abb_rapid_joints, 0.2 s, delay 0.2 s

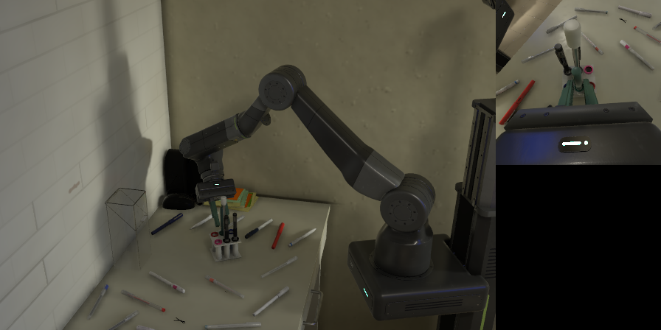R joints 34 60 60 31 94 -142, 516 -237 92, -11 71 -70, 99 17 2, 19. Torso joints 416. Base. Camera 630 1256 977, -12 -90 -43, -99 13 -1
MoveAbsJ [34.2,60.2,60.0,31.5,94.0,-142.1], vmax, fine, tool0;
g_MoveTo 18.7;
Set_torso [416.4];
Set_base [0.0,0.0,0.0];

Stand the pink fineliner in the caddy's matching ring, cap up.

MoveAbsJ [34.7,60.1,58.6,31.3,95.5,-141.7], vmax, fine, tool0;
Set_base [0.0,0.2,0.0];
